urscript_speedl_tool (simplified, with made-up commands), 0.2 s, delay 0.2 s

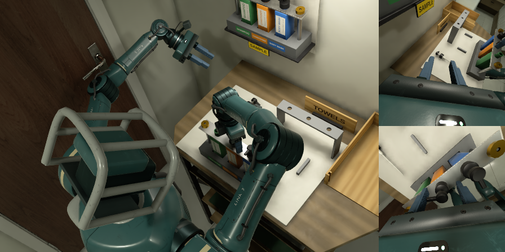R -63 1018 659, 0 100 0, 35 0 -94, 68. L -130 973 990, 75 57 -33, -40 0 -92, 38. Base. Camera 1203, -16 80 58, 98 20 0

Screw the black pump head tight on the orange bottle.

right: speedl(in_tool([-0.001, 0.000, -0.001, 0.02, -0.03, -2.08]), a=5)
right: rq_move(97)
left: speedl(in_tool([0.000, 0.000, 0.000, 0.00, 0.00, 0.00]), a=5)
left: rq_move(167)
set_base([0.000, 0.000, 0.00])
